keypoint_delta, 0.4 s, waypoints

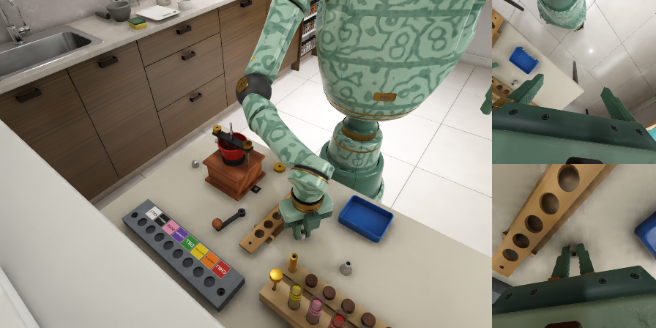R 112 639 412, 1 100 0, 96 -1 27, 17. L 519 347 492, 1 100 0, 99 -1 -13, 110. Base. Camera 654, -3 70 72, 100 4 0

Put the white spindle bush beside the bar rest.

R500501500486499497513499504 L501500500498500501498499501 B500500500
